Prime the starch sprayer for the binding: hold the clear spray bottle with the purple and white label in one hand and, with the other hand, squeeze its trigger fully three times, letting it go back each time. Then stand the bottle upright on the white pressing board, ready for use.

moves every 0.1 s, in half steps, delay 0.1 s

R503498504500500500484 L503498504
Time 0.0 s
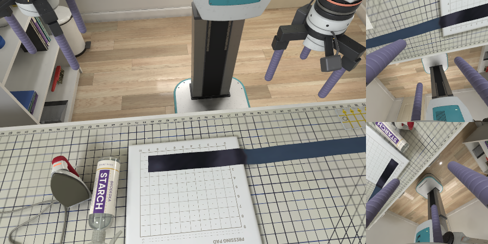C558 R434589353500600500400500491116e402561439 L562603344500600500400500491116e611518428

R504502497502500502500
R506510491505502505500
R511524475508502511500
R516540460513502516500
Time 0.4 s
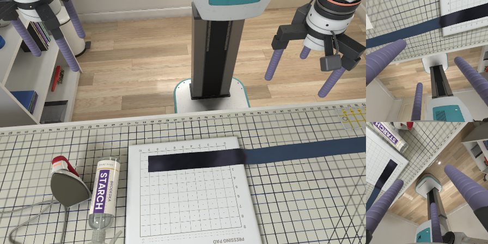C558 R435591351498600503400498492100e403560438 L562603345500600500400500491116e610518428

R520554445516504517500
R521564434518506517500
R521570431515506515500
R518572429511504512500
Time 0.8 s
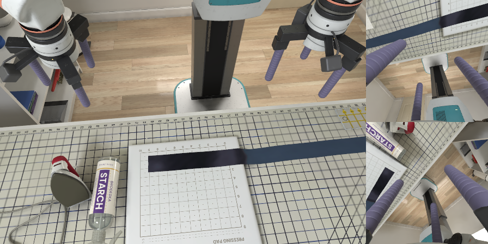C558 R438602340487598515401488494100e413555423 L562603344500600500400500491116e610518428

R514572428506502507500
R512574426503502504500
R509574425498502498500
R507576423493502493500
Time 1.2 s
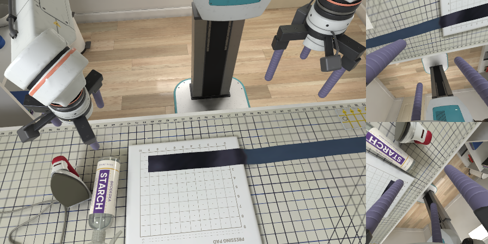C558 R441619324481596523402482496100e426559405 L562603345500600500400500491116e610517429

R503576422487500488500
R499576423484500483500
R496568429482500481500
R496558442482498481500
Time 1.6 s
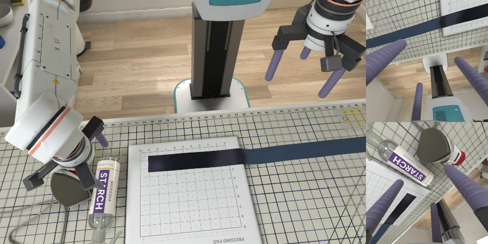C558 R442638304491598516400491498100e434571393 L562603344500600500400500491116e610517429

R498538460485498487500
R498518478490500492500
R500504492
hold
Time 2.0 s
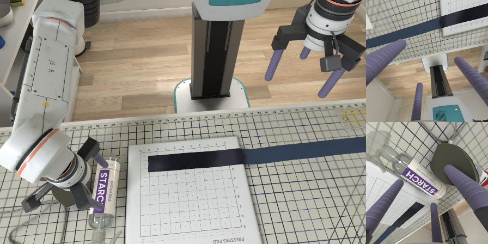C558 R441646296500600508400500497100e436579390 L562603345500600500400500491116e610517429

hold
R500496502
hold
hold
R503504504
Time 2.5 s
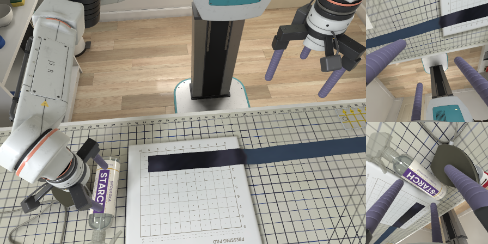C558 R441646296500600508400500497100e436580390 L562603345500600500400500491116e610517429

R503512505
R503528505
R501546506
R502556508498500498500
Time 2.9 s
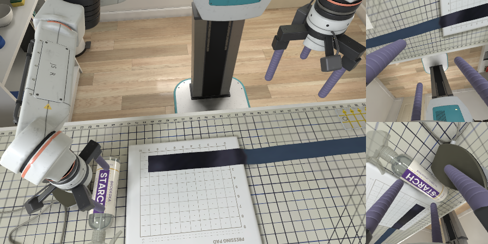C558 R441650296500600508400500497100e435581390 L562603345500600500400500491116e610517429

R502558508
R504548507
R505532505500500500474
R507516505
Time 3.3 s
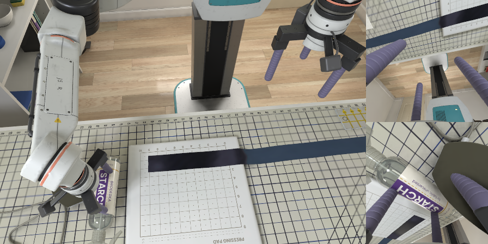C558 R441662297500600507400501497100e433587391 L562603344500600500400500491116e610517429

R509506504
hold
hold
hold
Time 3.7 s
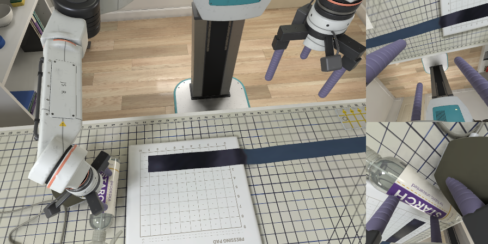C558 R442665297500600507400501497083e433588391 L562603345500600500400500491116e611517429

hold
hold
hold
Le519514482
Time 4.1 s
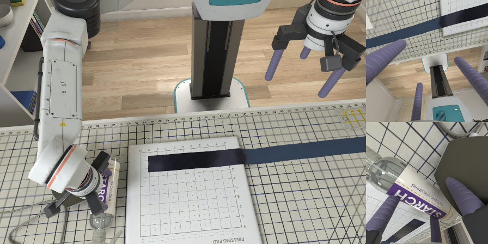C558 R442665297501600507400501497083e433588390 L562603345500600500400500491116e610517429

Le537524472
Le541528469
Le537530470
Le534532469
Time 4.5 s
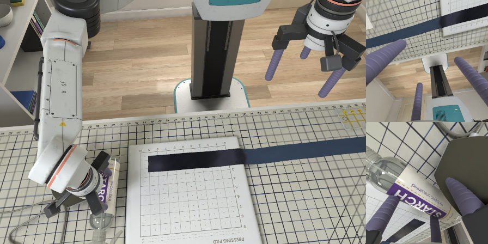C558 R442665297500600507400501497083e433588391 L562603345500600500400500491116e617521425

Le534534469
Le533534469
Le529536470
Le527538470
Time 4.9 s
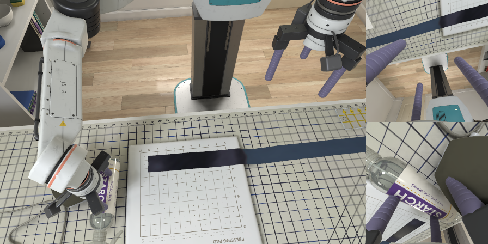C558 R442665297501600507400501497083e433588391 L562603345500600500400500491116e625527420

Le526540468
Le524542469
Le521542471
Le517542472
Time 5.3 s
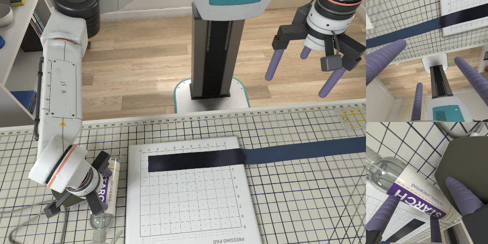C558 R442665297501600507400501497083e433588391 L562602345500600500400500491116e632535415

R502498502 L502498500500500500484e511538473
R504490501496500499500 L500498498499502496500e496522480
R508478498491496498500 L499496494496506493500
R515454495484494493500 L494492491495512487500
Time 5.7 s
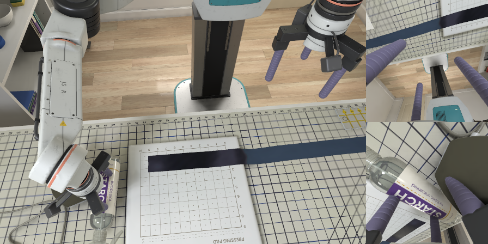C558 R442665297501600507400501497083e432588391 L562603344501600500400501492116e635541410

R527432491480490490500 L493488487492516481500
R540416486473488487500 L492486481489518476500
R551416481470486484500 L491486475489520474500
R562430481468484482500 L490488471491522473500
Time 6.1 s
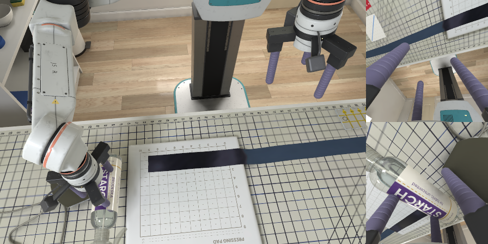C558 R448653294507599491401506489086e425584397 L560601340515599494401515503100e626539409

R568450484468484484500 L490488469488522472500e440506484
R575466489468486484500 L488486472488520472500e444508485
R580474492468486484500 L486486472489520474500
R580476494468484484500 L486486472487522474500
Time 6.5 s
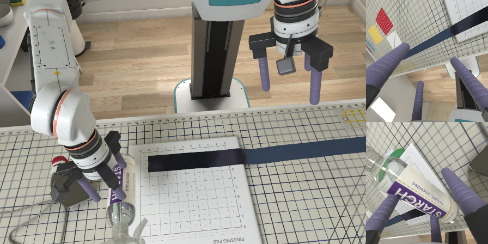C558 R462642290522593469404514475086e417585404 L557598333533593483408536516100e613538406

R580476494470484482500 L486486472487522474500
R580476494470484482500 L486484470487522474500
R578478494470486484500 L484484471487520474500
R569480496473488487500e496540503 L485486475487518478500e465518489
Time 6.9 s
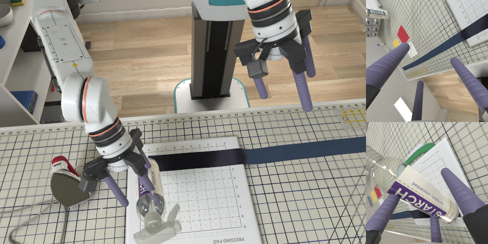C558 R479637288537580452410518461084e413590408 L553595326547583468421555527100e603538405

R559482498475488489500e502554498 L488488480490516482500e475520487
R558484496477488488500e504560499 L487488478490516482500
R567480497473486485500e507556496 L484486473487518478500
R575476497470486484500 L480486469487520476500
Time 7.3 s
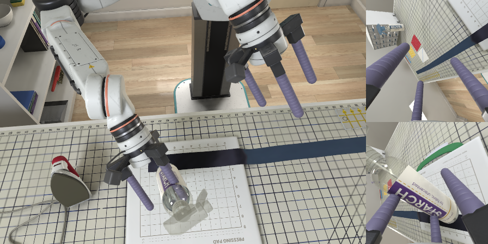C558 R491634286547567443415518451083e413600408 L550593321553573458433567531100e597541404

R579474498468486484500 L477484468485522476500
R581472498468484484500 L477482466483522475500
R581474498468484484500 L475484466483522475500e470534484
R581474498468486484500 L470484463483520475500e474542481
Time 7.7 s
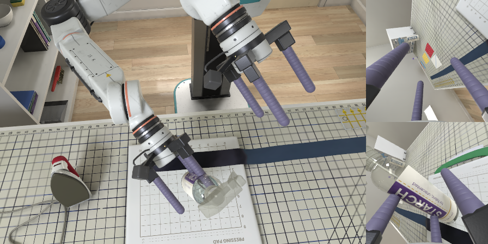C558 R509629285562544435424514436083e414608408 L544590312558556440454583532100e591543402

R580476500468486484500e529540480 L468484462483520475500e470540482
R576474501468484484500 L466484462483518475500e469532490
R570476502471486486500 L465486468483518479500e468528492
R556480503477490488500 L470486473484514483500e474526493
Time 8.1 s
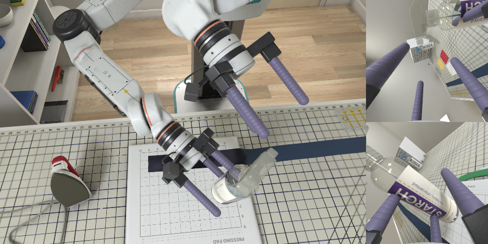C558 R527624284574520436433506426083e420617404 L537587303557537427475593527100e585550400

R540484504484494491500 L482490483487510488500
R523488503491496494500 L490494492493506493500
R511492504
R505494505
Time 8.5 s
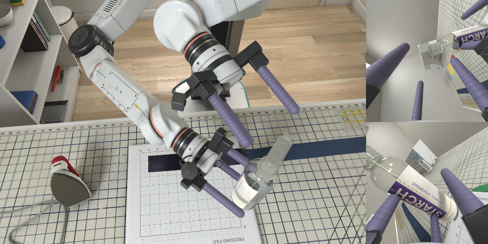C558 R535622284578507438438500422083e427628402 L532585298554525420486597520100e581553399

R503494505498500500500
hold
hold
hold
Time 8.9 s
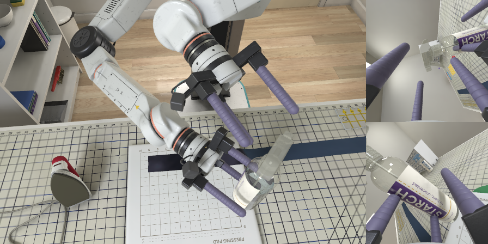C558 R535622284578506438438500422083e427628402 L532585298554524420487597520100e581553399

hold
R503494505 L503496505
R506492507 L506496507
hold
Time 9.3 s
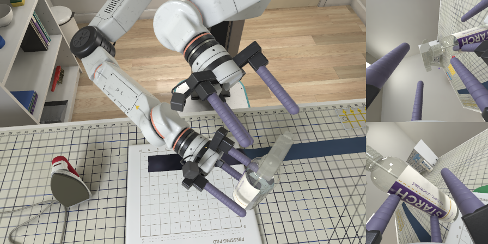C558 R536622284578506438438500422083e427628402 L532585298554524420487597520100e581553399

hold
hold
L507498496
L514500489
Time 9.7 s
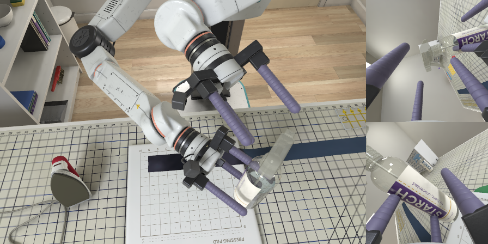C558 R536621284578506438438500422083e427628402 L532585298554524420486597520100e582553399

L526506476500498500500
L534510467500496502500
L535510462
L534508465498498500500e505528487
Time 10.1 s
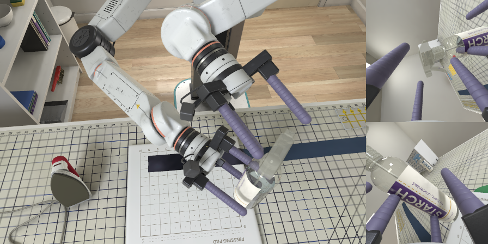C558 R536621284578506438438500422083e427628402 L537586293556525421486597520100e583555398

L525506474e506526489
L515504485500500500460e500520492
L502508491500500500460
L493514495498500500460
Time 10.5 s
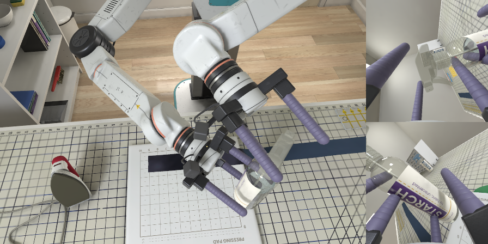C558 R536621284578506438438500422083e427628402 L542589286556525421486597520100e584559396

L494510499
L496502503500502502465
L503496504
hold
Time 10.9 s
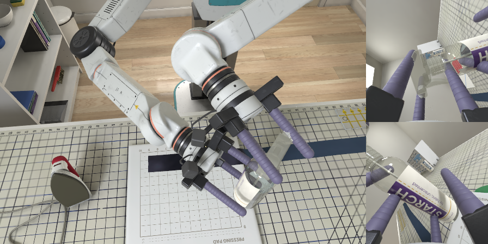C558 R535621284578506438438501421083e427628402 L541591284556524421486597520064e583560395

hold
hold
hold
L508488511500498500519
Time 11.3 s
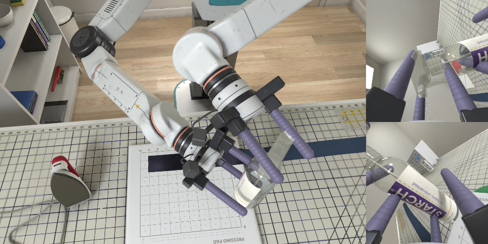C558 R536621284578506438438501421083e427628402 L541591284555525421485597520061e583560395

L513482514500498500527
L511482512
hold
hold
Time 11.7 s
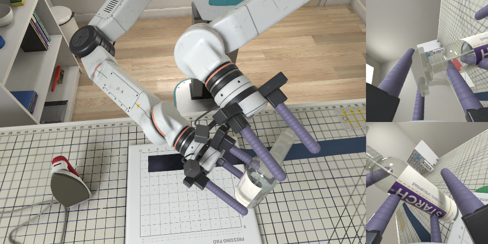C558 R536622284578506438438500422083e427627402 L542589286556524421485597519081e584558396

L502500502500500500460
L498504498
L493510497
L494508499
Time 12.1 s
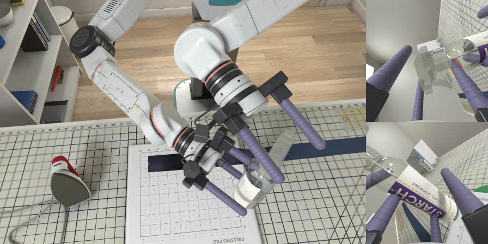C558 R536622284578506438438500422083e427628402 L542590285556525421485597520085e584559396

hold
hold
hold
hold
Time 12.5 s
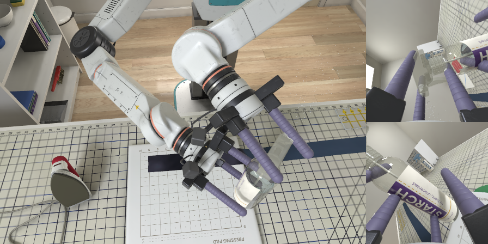C558 R536621284579506439438501421083e427628402 L541591284556524421486597520060e583560396

hold
hold
L508490509500498500520
L513484514500498500528
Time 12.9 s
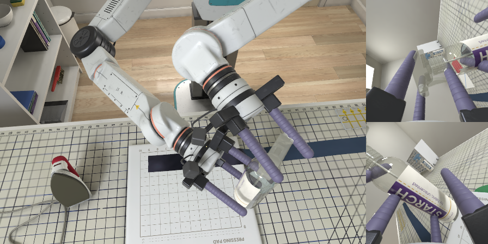C558 R536621284579506439438501421083e427628402 L541591284556524421486597520060e583560396

L513486512
hold
hold
L500498502500500500460
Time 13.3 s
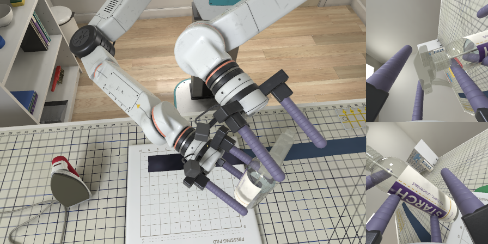C558 R536621284578506438438500421083e427628402 L542589286556524421485597520088e584558396

L498504498
L493508497e484526493
L496506499
hold
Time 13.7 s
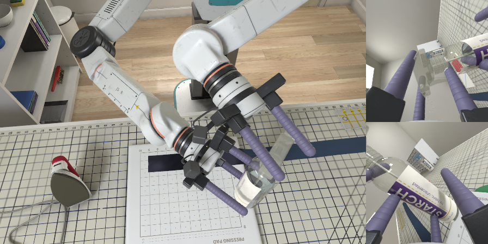C558 R536621284579506439439500421083e427628402 L541590285556524421486597520060e583560395

hold
hold
hold
hold
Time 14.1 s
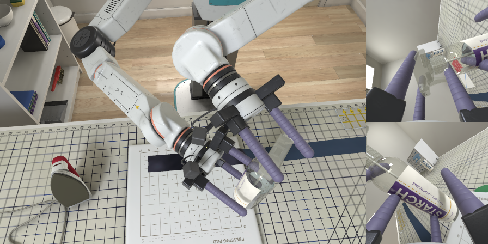C558 R536622284579506439439501421083e427628402 L541591285555524420486597520060e583560395

hold
hold
L508492509500498500522
L513486512500498500540
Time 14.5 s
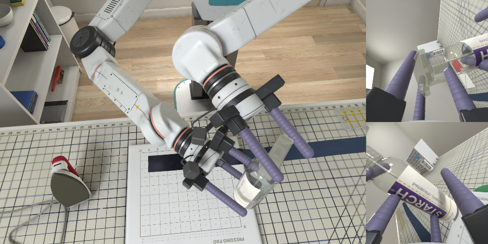C558 R536622284579506439439501421083e427628402 L541591285555524420486597520060e583560395

L513488512
L507492507500498500500
hold
L501496504
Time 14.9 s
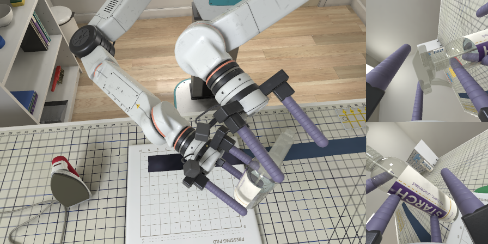C558 R536621284578506438438500422083e427628402 L542589286556525421486597520100e584558396

L498494513
L491490524
L480484545
L472476563e494482511
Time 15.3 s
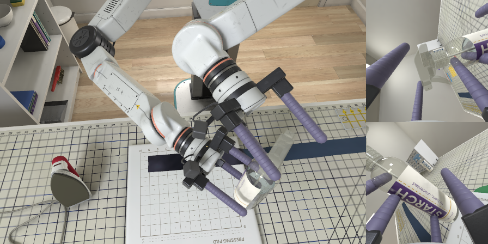C558 R536621284578506438438500422083e427628402 L541589287556524421485597520100e584557396

R499494504 L475466578e503470516
R495498505 L487460586e508458521
R483504507 L500456580e515454524
R467512511500498500500 L508462568e515462522
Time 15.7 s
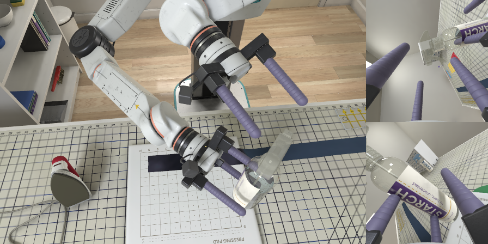C558 R535621284578506438438500421083e427628403 L535583301556524421486597520100e585549401

R448520515500496498500 L509474547
R432528518500494498500e478526535 L507484525
R422530518500494498500e468504535 L504492511
R422530518e468498533
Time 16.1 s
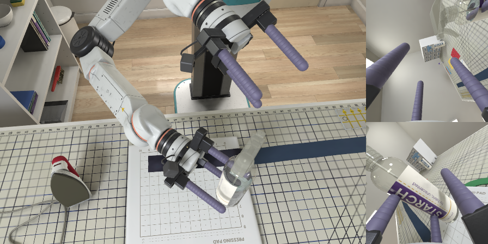C558 R524627287580506440440500420083e422633409 L536576313556524421486597519100e588541405

R426530519500496500500e474502532
R432528518500494500500e479500527
R447524513 L505496503
R465522509500498498500
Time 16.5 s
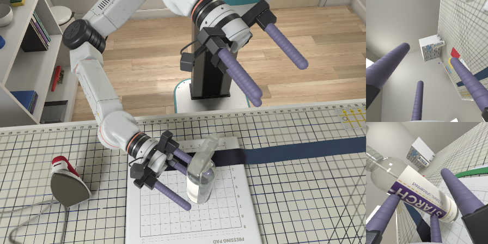C558 R507634290582506443443500418083e415632417 L536576313556525421485597520100e589541405

R483520507
R495518505
R503512504
R503508504
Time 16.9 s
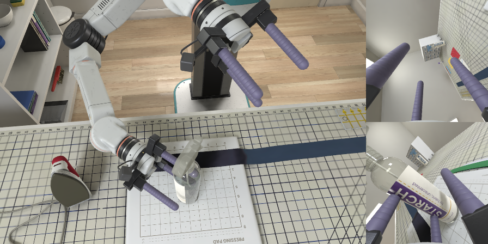C558 R502639291583505444444501417083e415634420 L536576313556525421485597520100e589541405

R502502502
hold
hold
hold
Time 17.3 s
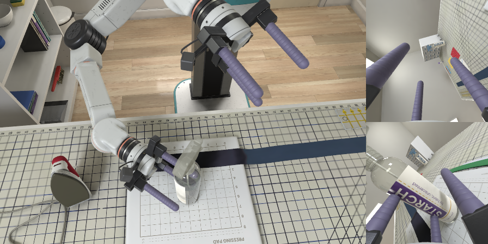C558 R502640291583505444444501417083e415635420 L536576314556524421485597520100e589541405

hold
R500504502500500502533
hold
hold
